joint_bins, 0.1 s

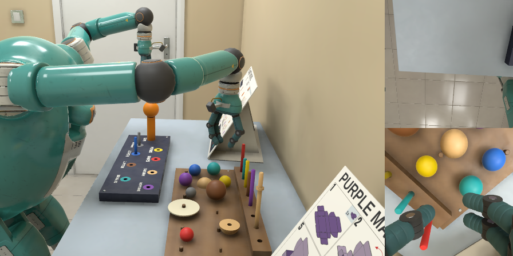R joints 114 34 -75 67 96 -92 -82, 577 -22 125, -2 1 -100, -75 66 2, 27, tips 0 -23 145, 12 22 146, -12 22 147. L joints 133 132 -93 126 -71 104 -67, 283 460 216, 0 0 -100, 0 -100 0, 126, tips 0 75 145, 12 -74 147, -12 -74 147. Torso joints 417. Base. Camera 482 -1042 508, 0 95 -32, 100 1 3

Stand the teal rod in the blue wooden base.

126 123 128 109 125 129 109 57 128 128 128 128 128 128 128 128 128 127 128 127 128 128 127 128 255 128 128 128 128 128 128 128 128 128 129 128 128 128
